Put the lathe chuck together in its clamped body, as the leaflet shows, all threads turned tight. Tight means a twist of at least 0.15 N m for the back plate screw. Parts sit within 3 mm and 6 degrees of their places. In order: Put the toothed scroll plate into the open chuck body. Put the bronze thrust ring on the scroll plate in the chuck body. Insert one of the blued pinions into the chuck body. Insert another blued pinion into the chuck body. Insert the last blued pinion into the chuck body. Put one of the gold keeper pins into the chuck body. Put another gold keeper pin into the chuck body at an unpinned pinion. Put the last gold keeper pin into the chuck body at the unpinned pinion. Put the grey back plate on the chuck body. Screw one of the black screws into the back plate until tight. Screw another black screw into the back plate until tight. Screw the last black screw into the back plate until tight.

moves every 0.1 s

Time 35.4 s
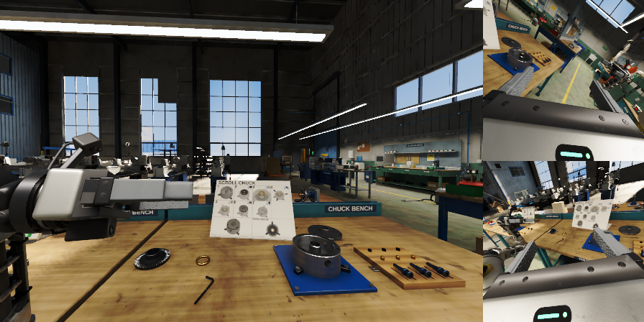C501 R582503272440507579580499561110e626571230 L481515310594507533533465413110e417582300 E509501

hold
R500498500 L500498500
R500494500e500494500 L500494500e500494500
R500488500e499488501 L500488500e500488499
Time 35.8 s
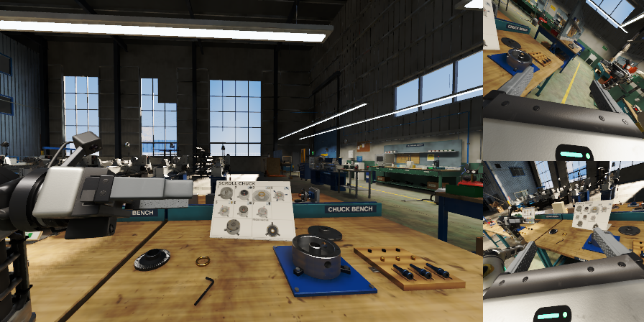C501 R582503270439507579579499561110e626571228 L481514308594507533534464413110e417582298 E509501

R500482500e499483501 L500482500e500483499
R500478500e500478500 L500478500e500478500
R500474500e502473498 L500474500e499473502
R500474500e502474497 L500475500e499474503
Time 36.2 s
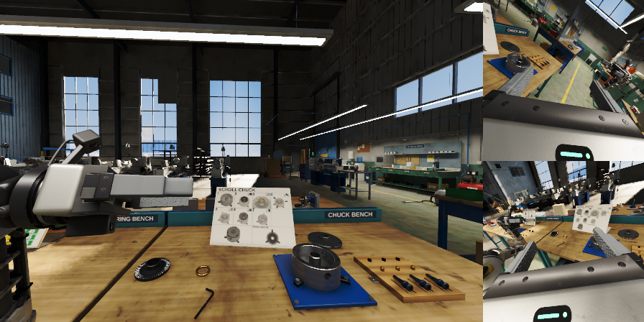C501 R582499276439507579579499561110e626568234 L481511313594507534534464413110e417579303 E509501

R500478500e501478498 L500478500e500478502
R500481500e500482500 L500481500e500481500
R500481500e500481500 L500481500e500481500
R500482500e500482501 L500482500e500482499
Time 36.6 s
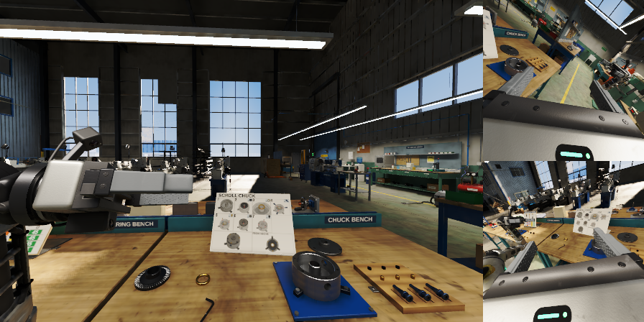C501 R585500269440507579579499561110e630569226 L484512306594507533534465413110e420580297 E509501

R500481500e500481500 L500481500e500481500
R500482500e500482500 L500482500e500482500
R500483500e499483501 L500483500e500483499
R500481500e500481501 L500481500e500481499
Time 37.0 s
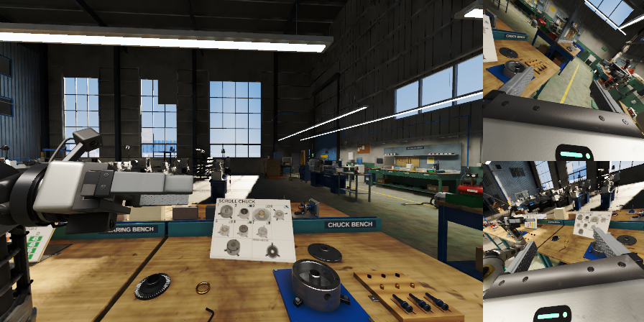C500 R580502269441507580580499560110e625570226 L480514308594507532532464412110e416581300 E509501

R500481500e500481501 L500480500e501481500
R500481500e500481500 L500481500e501481500
R500481500e500481500 L500481500e500481499
R500481500e500481500 L500481500e500481499
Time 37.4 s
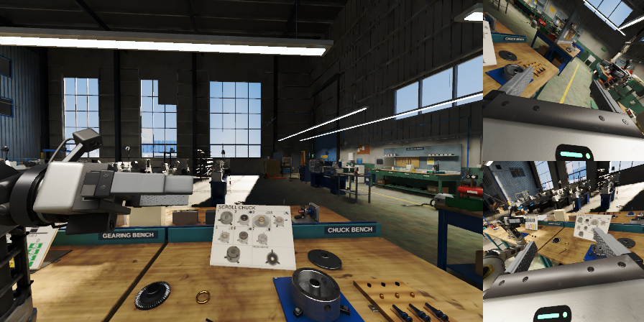C501 R582501272440507579579499561110e626570229 L481513309594507533533464413110e417581300 E509501

R500483500e499483502 L500483499e500483498
R500488500e498488504 L500488500e501489497
R500494500 L500494500e501495498
hold
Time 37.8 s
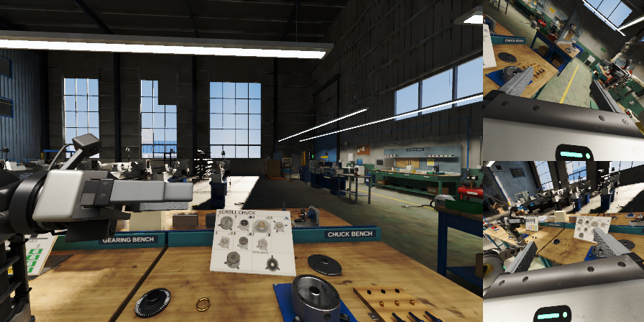C501 R579501269440507580580499560110e623569227 L479513307594507533533465413110e415580297 E509501

hold
hold
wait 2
B499500495
B496500482
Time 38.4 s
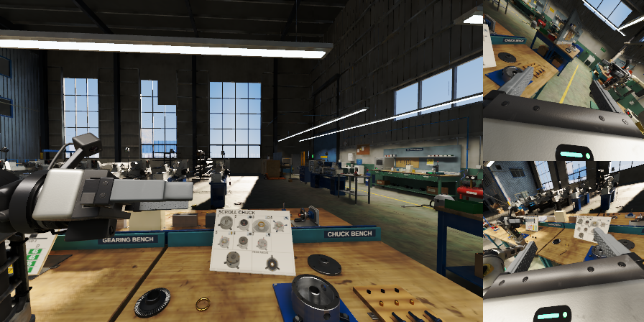C501 R580501269440507580580499560110e623568226 L479513307594507532533464412110e415579298 E509501

B491500466
R501500498 L501499499 B488501451
R501500497 B485501441
B484501434
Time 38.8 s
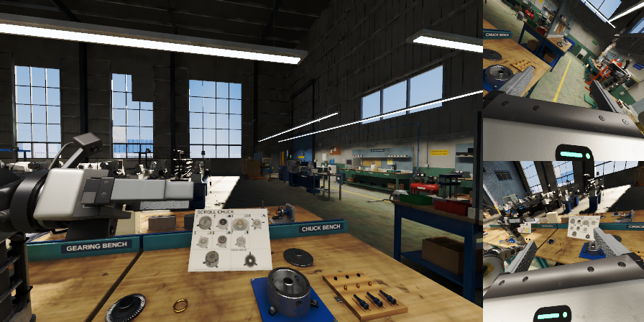C501 R583503268442507581581499559110e625570225 L483514308595507531531465412110e419581300 E509501

B483501432
L501500500 B484501433
L500500500 B485501439
B487501449
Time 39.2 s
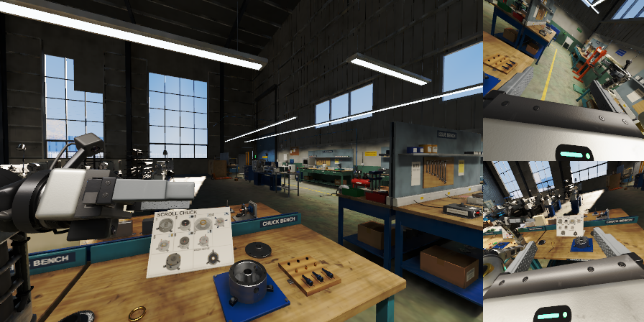C501 R582502271441507580581499559110e625569229 L483513311595507531532465412110e418580302 E509501

B491500462
L499500500 B495500477
R500500502 B499500490
R499500502 L498500501 B506500491
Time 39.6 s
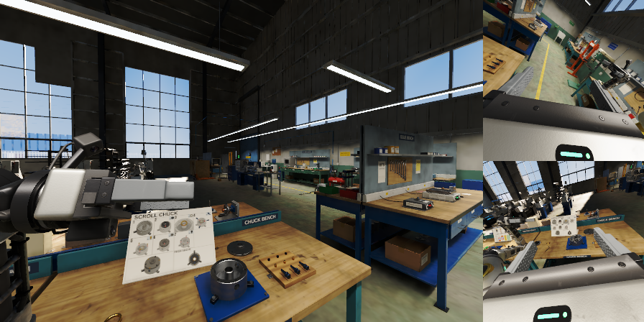C501 R582505270440507580580499560110e626573228 L482517309594507533533465412110e418583299 E509501

B516500481
L501501502 B526499466
B534498454
B542498444
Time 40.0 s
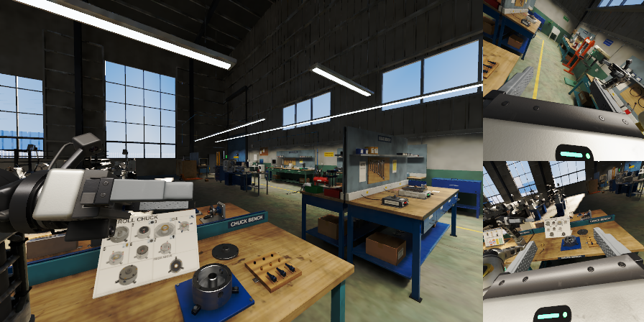C500 R583500273441507580581499559110e626568231 L483512313595507532532465412110e419579304 E509501

R501500500 L502500500 B547498436
B551497430
R501500500 B554496427
B555496426
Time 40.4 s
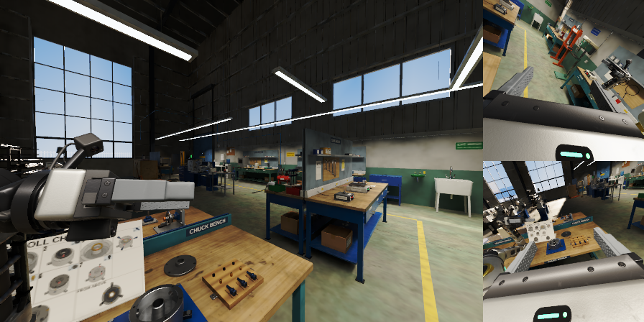C502 R583501271442507581581499559110e626568229 L484513312595507531531464412110e419579304 E509501

B554496427
B551496431
B546497438
B539498446
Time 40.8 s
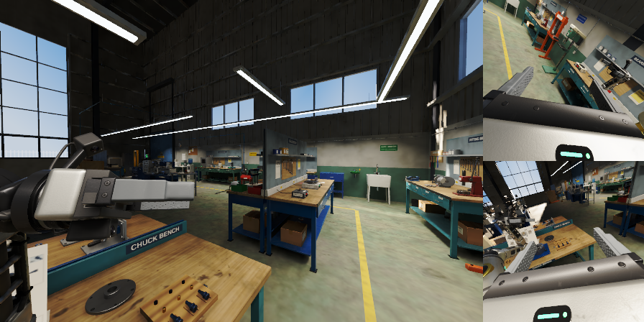C501 R581499269441507581581499559110e624566227 L481510309595507531532464412110e417577301 E509501

L499499499 B532499456
B524499467
R499500500 B514500480
B505500493
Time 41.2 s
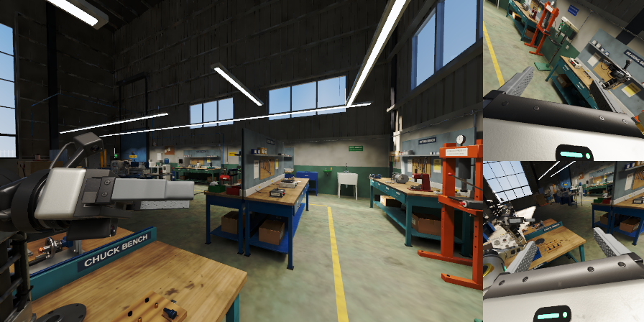C501 R582505271440507580580499560110e626572229 L482516310594507533533464413110e418583300 E509501

L498499497 B502500505
L498500498 B504500515
B508500525
R500500503 B511500533
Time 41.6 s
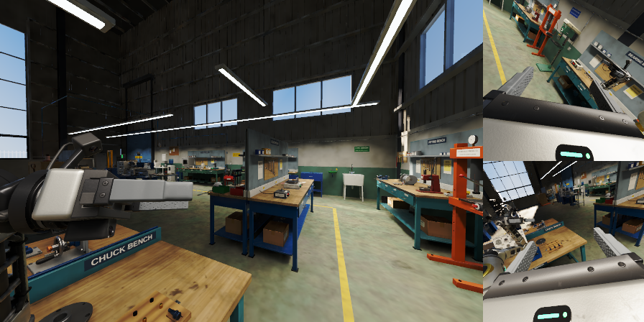C501 R582503272439507579579499562110e626571232 L481515309594507534535465413110e417582299 E509501

L499500501 B514501542
B516501549
R499500501 B518501557
B520501563
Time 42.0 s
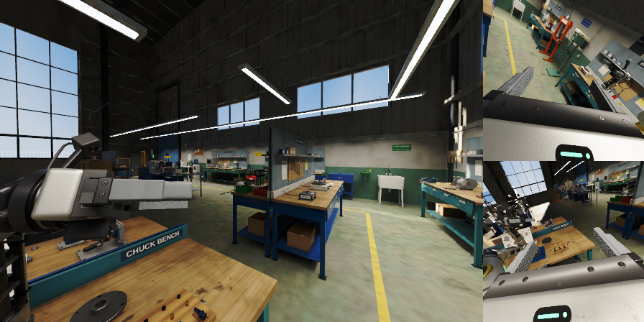C501 R579502275438507578578499562110e625569234 L478514310593507535535465413110e414580299 E509501

B522501568
B523501573
B524502576
R499500500 B525502578
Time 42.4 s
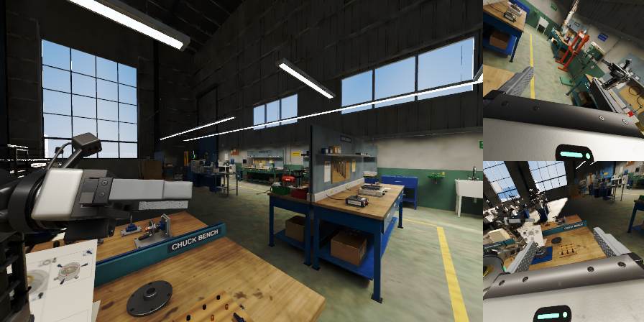C501 R581504276437507577578499563110e626571235 L479516310593507536536465414110e415582298 E509501

L499500500 B526502579
B525502580
B525502578
B524502575
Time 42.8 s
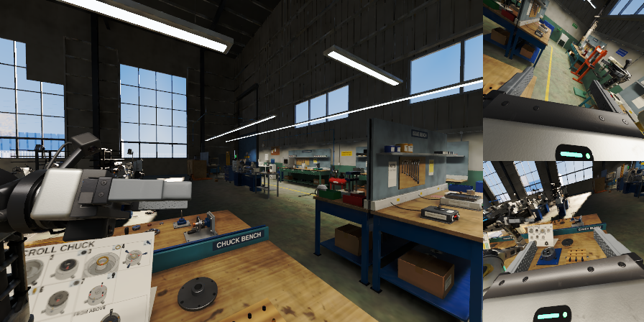C502 R581500273437507577578499563110e627568232 L480512307593507536536465414110e416579295 E509501

B523501572
B521501567
B519501561
B517501555
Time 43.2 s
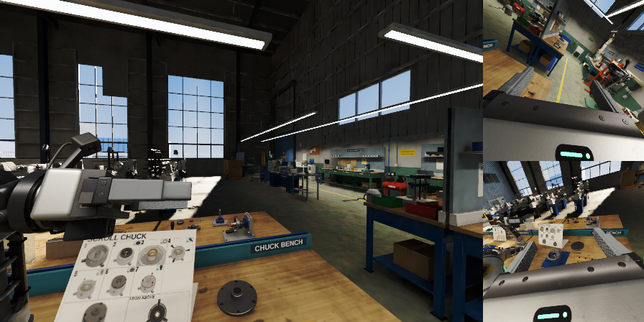C502 R578507271437507577578499563110e623574230 L476519306593507536536465414110e413585294 E509501

B515501548
B513501539
R501500499 B510500531
L501500499 B507500522
